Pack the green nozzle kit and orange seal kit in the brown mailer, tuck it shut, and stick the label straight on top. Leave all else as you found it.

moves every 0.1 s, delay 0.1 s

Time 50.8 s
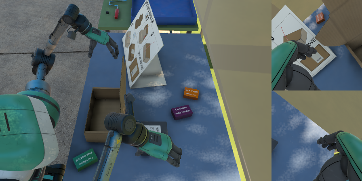C549 R517667327500600500600500497096t515488623i521606624m504606625r487607622l472604602e460655256 L463669445500600500400500502096t515512623i521394624m504394625r487393622l472396602e388686457

hold
R499497500 L499498500
R498492500e501500502 L498493500e503498501
R498486500500500499500e501498504 L498487500500500499500e504493502
R498481500e499492504 L498481500e502486502
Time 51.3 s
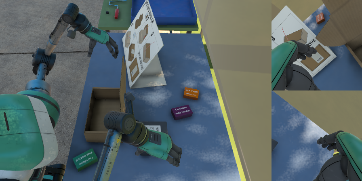C549 R517664327501600500600499497096t515488623i521606624m504606625r487607622l472604602e460654257 L463666445500600500400500502096t515512623i521394624m504394625r487393622l472396602e389685458

R497478500e497487505 L498478499e500480502
R498473500e496483506 L498474500e500476501
R499472500500500499500e495482508 L499473500e502475502
R500478500e496484505 L499479500e499479501
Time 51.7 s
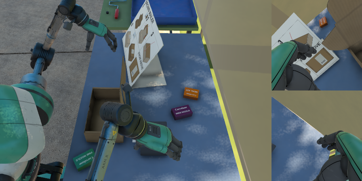C549 R516654327502600500600498497096t515488623i521606624m504606625r487607622l472604602e459648260 L462656445501600500400501502096t515512623i521394624m504394625r487393622l472396602e390675458

R500483500e495486504 L500483499e497481501
R500484500e496485503 L500483500500500499500e496482501
R500483500e495485504 L500483500e496482501
R500484500e495486503 L499484500e496482501
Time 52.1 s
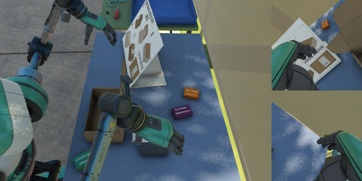C549 R516647327502600500600498497096t515488623i521606624m504606625r487607622l472604602e457642262 L462649445501600499400501502096t515512623i521394624m504394625r487393622l472396602e389668458

R500485500e495487504 L499485500e497482501
R500487500e495487502 L500486500e496483501
R500486500e495487503 L500486500e496483501
R499484500e495486503 L500485500e497482501
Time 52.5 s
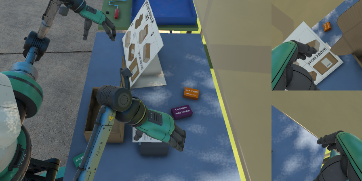C549 R516641327502600500600498497096t515488623i521606624m504606625r487607622l472604602e455636263 L462643445501600499400501502096t515512623i521394624m504394625r487393622l472396602e387661458

R499484500e495486504 L500483500e498482501
R500486500e495486503 L500485500e497483500
R500486500e495487503 L500485499e497483500
R500485500e495487504 L500485499e497483500
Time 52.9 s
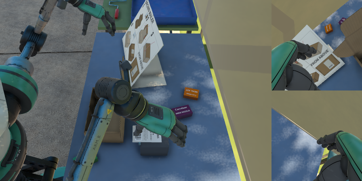C549 R516634327502600500600498497096t515488623i521606624m504606625r487607622l472604602e453630264 L462636445501600499400501502096t515512623i521394624m504394625r487393622l472396602e386654458

R500484500e495485504 L500484500e498482500
R500484499e495485503 L500484500e497482500
R500484499e495486503 L500485500e497482500
R500484500e496486504 L500484500e497481500
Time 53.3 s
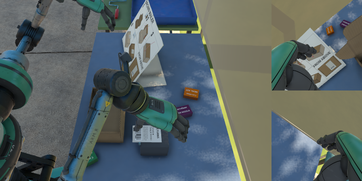C549 R516629327502600500600498497096t515488623i521606624m504606625r487607622l472604602e451625266 L462631445501600499400502502096t515512623i521394624m504394625r487393622l472396602e385647459

R501485500e495486505 L500485500e497482500
R500484500e495485504 L500484500e498481500
R500483500e495484505 L500482500500500500500e498480500
R500483500e495484505 L500482500e497479500
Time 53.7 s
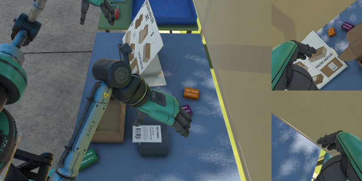C549 R516622327501600500600498497096t515488623i521606624m504606625r487607622l472604602e450619267 L462624445501600499400501502096t515512623i521394624m504394625r487393622l472396602e384639459

R501481500e495482506 L500480500e497476500
R501479500e495480506 L500479500e497475500
R500481500500500501500e495482506 L500480500e498476500
R500483500e496485505 L501483500501500501500e498479499
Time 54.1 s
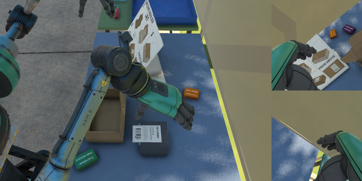C549 R516614327501600500600499497096t515488623i521606624m504606625r487607622l472604602e448611270 L462616445501600499400501503096t515512623i521394624m504394625r487393622l472396602e383630459

R501485499e496488505 L501485500e498481499
R501486500e497487505 L501485500e498482499
R501485500e497488505 L500484499e498483499
R500487500e497491506 L500486499e499485500
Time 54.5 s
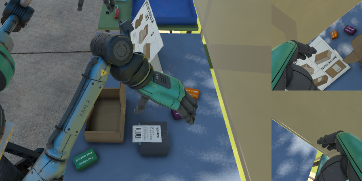C549 R517608327501600500600499497096t515488623i521606624m504606625r487607622l472604602e446606272 L463610445500600500400500503096t515512623i521394624m504394625r487393622l472396602e382622459

R500490500e498496506 L500490500e499489500
R501495500e499498504 Le499493499
Re499499502 L501498500e499497499
Re500500500 Le500499499
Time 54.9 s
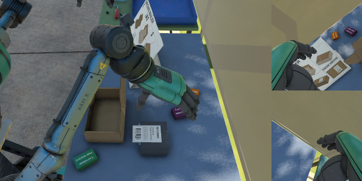C549 R517606327500600500600500497096t515488623i521606624m504606625r487607622l472604602e446605273 L463608445500600500400500503096t515512623i521394624m504394625r487393622l472396602e381619459

hold
hold
hold
B500501498
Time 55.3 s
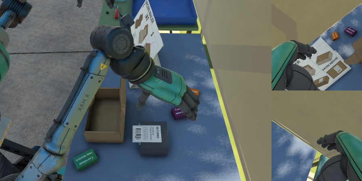C549 R517606327500600500600500497096t515488623i521606624m504606625r487607622l472604602e446605273 L463608445500600500400500503096t515512623i521394624m504394625r487393622l472396602e381619459

B499505490
B497513476
B496522461
B495530447
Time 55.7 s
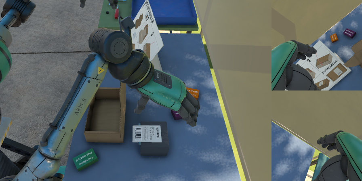C549 R516606322500600500600500491096t515488623i521606624m504606625r487607622l472604602e442605273 L469607443500600500400500508096t515512623i521394624m504394625r487393622l472396602e388619462

B495536436
B494540427
B494543423
B494543422
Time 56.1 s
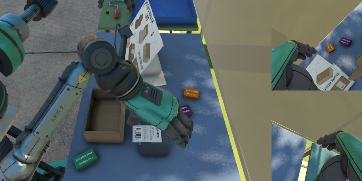C549 R510606310500600500596499472096t515488623i521606624m504606625r487607622l472604602e428605276 L487608438500600500404500528096t515512623i521394624m504394625r487393622l472396602e412619471

B494542424
B494538430
R500500499 B495533440
B496526452
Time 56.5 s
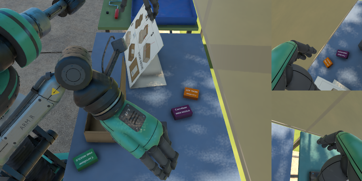C549 R502606299500600499589499454096t515488623i521606624m504606625r487607622l472604602e415605281 L505608429500600500411500546096t515512623i521394624m504394625r487393622l472396602e437619476

B497518466
B498510481
hold
hold
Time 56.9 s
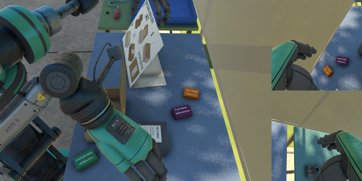C549 R499606295500600499585500448096t515488623i521606624m504606625r487607622l472604602e410605283 L510608424500600500414500552096t515512623i521394624m504394625r487393622l472396602e446619476

hold
hold
hold
hold
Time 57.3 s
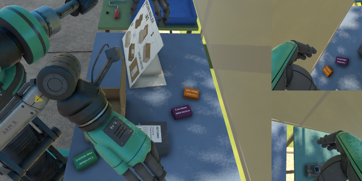C549 R499606294500600500585499448096t515488623i521606624m504606625r487607622l472604602e411605283 L510607424500600500414500552096t515512623i521394624m504394625r487393622l472396602e446619476

hold
hold
L500501500499500500500m500501500r500501500
L504508502496501500500t500499500i500501500r500504500l500503501
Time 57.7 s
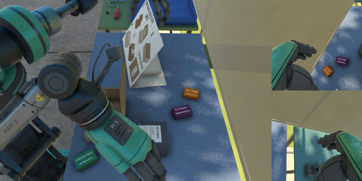C549 R499606294500600499585499448096t515488623i521606624m504606625r487607622l472604602e411605283 L510608424500600499414500552096t515512623i521394624m504394625r487393622l472396602e446619476

L509517504492502501500t500492502i500504501m500502500
L516531508487503501500t500498500i500501500m500502500r500502500l500501500
L521542510484504501500t500499501i500502501m500503500l500500501
L525550510484504501500
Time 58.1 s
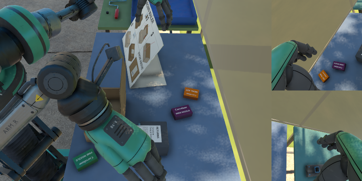C549 R499606294500600500585499448096t515488623i521606624m504606625r487607622l472604602e411605283 L516619426499599484416508554096t515508624i521396625m504396625r488397622l472398603e443630476

L526551507485503501500
L527550501487503500500
L529549496489503500500e496513498
L530547491491502500500
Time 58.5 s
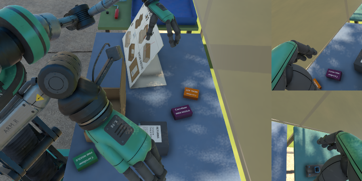C549 R499606295500600499585499448096t515488623i521606624m504606625r487607622l472604602e411605283 L527639426496594465419517556096t515509624i521398625m504398625r488397622l472399604e440640475

L532546487493501500500
L533542482494501500500
L534539479495501500500
L533534478497499499500
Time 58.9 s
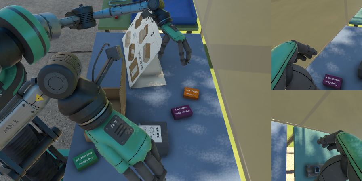C549 R499606295500600499585499448096t515488623i521606624m504606625r487607622l472604602e411605283 L540657419494590457420521556096t515509624i521398626m504398625r488397622l472399604e445637473

L532530479500497498500
L534528478503496498500
L538527476507494497500
L540525479513491496500
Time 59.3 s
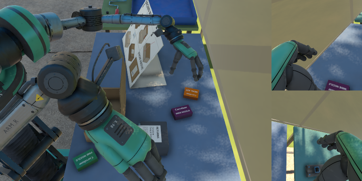C549 R499606295500600499585499448096t515488623i521606624m504606625r487607622l472604602e411605283 L556671409498592462417520552096t515509624i521398626m504398625r488397622l472399604e456639464

L538522489519488495500
L531520507523487495500
L522521523526486495500
L513526534526487495500
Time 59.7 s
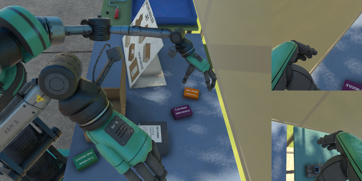C549 R499606294500600499585499448096t515488623i521606624m504606625r487607622l472604602e411605283 L567680411506599488411511544096t515509624i521398626m504398625r488397622l472399604e463640455

L506533537525488496500
L502540534523489497500
L500544527521491497500
L499542517517493498500
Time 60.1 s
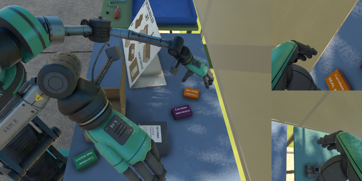C549 R499606295500600499585499448096t515488623i521606624m504606625r487607622l472604602e411605283 L568695426510597521405503532096t515509624i521398626m504398625r488397622l472399604e462643454

L499535510512495499500
L500526505508496499500
L500521503507497499500
L500514500
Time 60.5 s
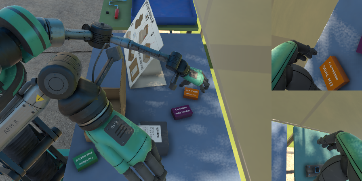C549 R499606294500600499585499448096t515488623i521606624m504606625r487607622l472604602e411605283 L568707429509593535404500527096t515509624i521398626m504398625r488397622l472399604e463647450

L500506500
hold
hold
hold
hold
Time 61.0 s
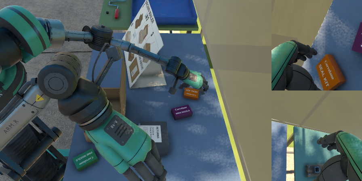C549 R499606294500600499585499448096t515488623i521606624m504606625r487607622l472604602e411605283 L568709429510593536404500526096t515509624i521398626m504398625r488397622l472399604e463648449

L500501500
L500507499
L501514499t500496500m500503500r500503500l500499500
L501517499t500491500i500506500m500508500r500508500l500503502
L501514499t500488500i500510500m500512500r500512500l500507504
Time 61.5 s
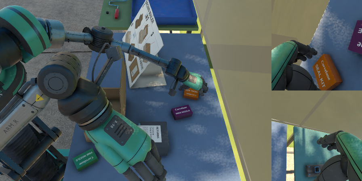C549 R499606294500600499585499448096t515488623i521606624m504606625r487607622l472604602e411605283 L569714429509593536404500526089t515505624i521400626m504401625r488400622l472399604e463650447

Lt500488500i500510499m500512500r500512500l501510504
L499502500t500488500i500509499m500512500r500512500l501510504
Lt500494500i500511500m500512500r500512500l500511502
Lt500497500i500501500m500501500r500505500l499504500
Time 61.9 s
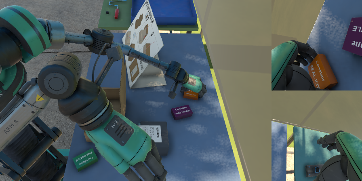C549 R499606294500600499585499448096t515488623i521606624m504606625r487607622l472604602e411605283 L569716429510593536404500526066t516494624i521412625m504413625r488415622l473413610e463650446

Lt500492500i500500501
Lt500485500i500500501
Lt500485499i500504500m500502499
L500495500t500489500i500507500m500505500
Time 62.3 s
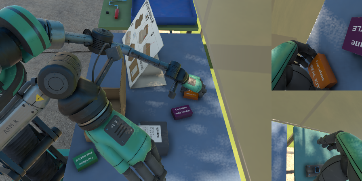C549 R499606294500600499585499448096t515488623i521606624m504606625r487607622l472604602e411605283 L569716429510593536404500526066t516491624i521410626m504410625r488416622l472414609e463650446

L500487500m500507500
L501476500
L500469500m500505499
L500469500
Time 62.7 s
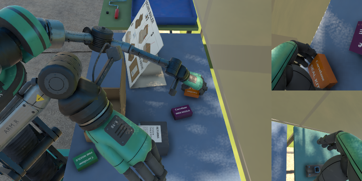C549 R499606294500600499585500448096t515488623i521606624m504606625r487607622l472604602e411605283 L569708429510593536404500527066t515492625i521411626m504411626r488416622l472414609e463648449

L500475500
L500484500
L500492500
hold
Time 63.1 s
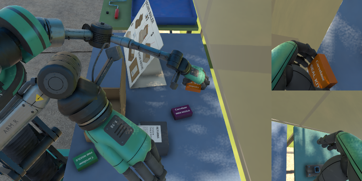C549 R499606294500600499585499448096t515488623i521606624m504606625r487607622l472604602e411605283 L569701429510593536404500527066t515492625i521411626m504411625r488416622l472414609e463645451

hold
L493491496500501500500
L485480491499501500500
L477469486498502500500e491483523
L472463482498502501500
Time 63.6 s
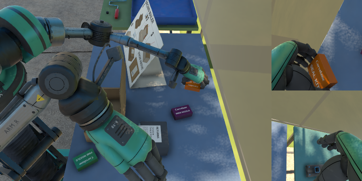C549 R499606294500600500585500448096t515488623i521606624m504606625r487607622l472604602e411605283 L565696426510593535404500528066t515492625i521411626m504411625r488416622l472414609e461642456

L469460478498502502500
L469460474498501502500
L470462471498501501500
L471463468498501501500
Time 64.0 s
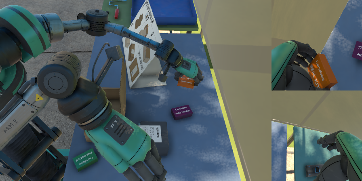C549 R499606295500600499585500448096t515488623i521606624m504606625r487607622l472604602e411605283 L553680417510594533405500530066t515492625i521411626m504411625r488416622l472414609e458635463

L472465465
L473466462499501502500
L474466461
L474467462
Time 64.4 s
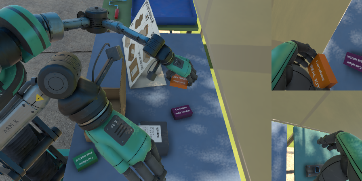C549 R499606294500600499585499448096t515488623i521606624m504606625r487607622l472604602e411605283 L541664401509595531405499532066t515492625i521411626m504411625r488416622l472414609e461635460

L475469465
L476471470
L481477478501500501500
L487483485e508497489
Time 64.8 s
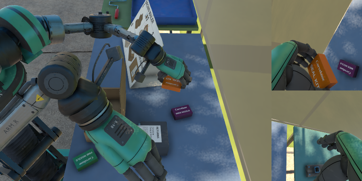C549 R499606294500600499585499448096t515488623i521606624m504606625r487607622l472604602e411605283 L532654390509595531405499532066t515492625i521411626m504411625r488416622l472414609e466637452

L493491492e505497494
hold
hold
hold
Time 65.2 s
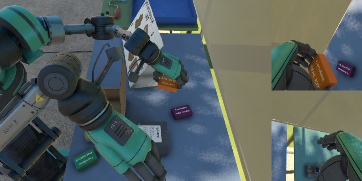C549 R499606294500600499585500448096t515488623i521606624m504606625r487607622l472604602e411605283 L529651387509594532405498532066t515492625i521411626m504411625r488416622l472414609e467636451

hold
B497501504
B489505514
B476509530
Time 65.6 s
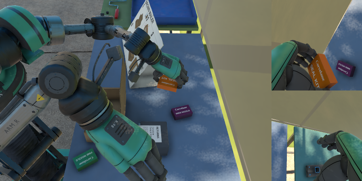C549 R500607296500600500586500449096t515488623i521606624m504606625r487607622l472604602e411605285 L529651390508594532405498530066t515492625i521411626m504411625r488416622l472414609e465636453

B464514545
B454516557
B449519564
B447518566
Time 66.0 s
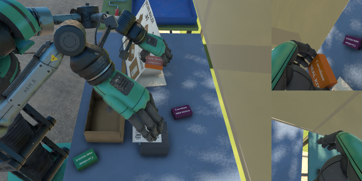C549 R497606331500600500593500462096t515488623i521606624m504606625r487607622l472604602e412605305 L512651428503595532401498516066t515492625i521411626m504411625r488416622l472414609e440636480

L499499498 B450518563
B455515555
B465513544
B477508530
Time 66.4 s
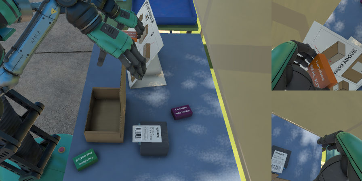C549 R488606367501600499597499477096t515488623i521606624m504606625r487607622l472604602e408605327 L488651464499595532400498500066t515492625i521411626m504411625r488416622l472414609e409636504

B490504514
hold
hold
hold
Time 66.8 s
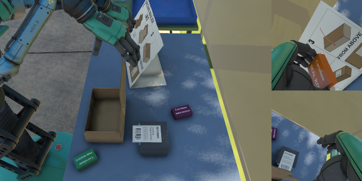C549 R488607370500600500598500480096t515488623i521606624m504606625r487607622l472604602e408605330 L485651468497594533400498498066t515492625i521411626m504411625r488416622l472414609e404636507

hold
hold
hold
Li499505500m501504500
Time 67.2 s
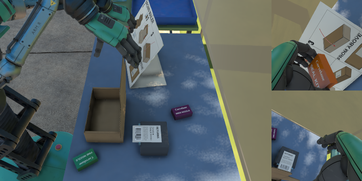C549 R487606371501600499598499480096t515488623i521606624m504606625r487607622l472604602e408605330 L484651469498595532400498498066t515492625i521411626m504411625r488416622l472414609e404636507

hold
hold
hold
R488494503502502499500t500505501i500495501m500494500r500495500l500496502e497500491 L495502490498501500500
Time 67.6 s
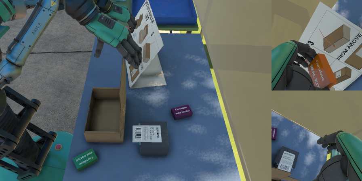C549 R487606371500600500598500480096t515488623i521606624m504606625r487607622l472604602e408605330 L485651468497594533400498498066t515492625i521411626m504411625r488416622l472414609e404636507

R477492502505505498500t500511501i500489501m500489500r500489500l500492504e495498480 L491505477497502500500
R469498492507512497500t500508501i500488501m500488500r500488500l500492504e491502467 L485509462497503501500
R469509478508518497500t500506500i500495500m500495500r500495500e489509461 L481513453497503501500
R481517464507521497500t500503500r500496500l501496502e488515462 L479515449497503501500
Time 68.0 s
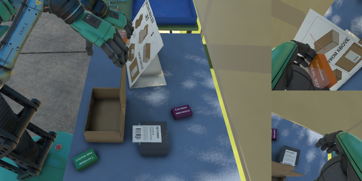C549 R476606367507599509592497462081t515498624i521594626m504595625r488595622l472596607e405606319 L479655453498596528400497502066t515492625i521411626m504411625r488416622l472414609e407639504

R496525454506522499500t500508501i500497500m500499500e488519467 L477521449
R506519448505523500500t500502500i500498500m500498500r500498500 L477523452498502500500
R508510447504523499500t500506500i500498500r500499500 L477526455498502500500
R497496452503520500500t500511500i500495501m500496500e485491477 L477532459499502500500
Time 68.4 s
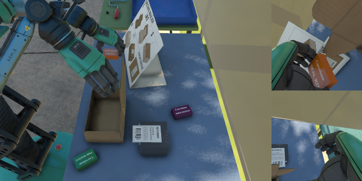C549 R478613349511599512578499438075t515503625i521592626m504594625r488593622l473594608e401611308 L470664436498596526400497504066t515492625i521411626m504411625r488416622l472414609e411647496

R483487460501516500500t500499500i500500499m500498500e480478474 L479536460500502500500
R469495477500512501500i500501500m500499500e476476472 L485537459501501500500
R462512493499509501500e478486474 L493535456502501499500
R468524502499506502500i500501500e482493481 L499533453503500499500
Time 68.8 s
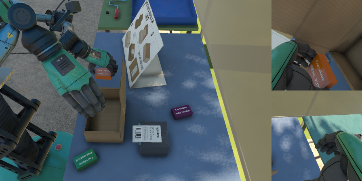C549 R465613339514598510565499424075t515502625i521592626m504592625r488593622l473594608e392604297 L464680417499596528400498506066t515492625i521411626m504411625r488416622l472414609e413654485

R480523503500504502500e488496488 L502529450503500499500
R492514503e494495495 L505522447503499499500
R498506502500500501500e498499498 L505519445503499499500
L505516444503499498500
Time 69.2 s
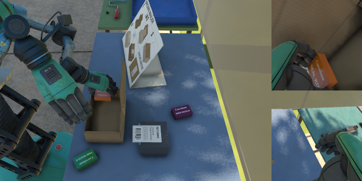C549 R463618339513599510563500422075t515502625i521592625m504592625r488593622l473594608e388603294 L466688398499595532400498505066t515492625i521411626m504411625r488416622l472414609e418659465

L504517447503499498500
R499499500 L503521458503498498500
L502528472503498499500
L501537487
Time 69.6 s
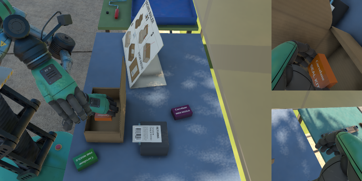C549 R462618339513599510563500422075t515502625i521592625m504592625r488593622l473594608e388603294 L467699380500593538400499502066t515492625i521411626m504411625r488416622l472414609e418660446

L500540496e493509495
L500534501e495508501
L500525501
L500519501
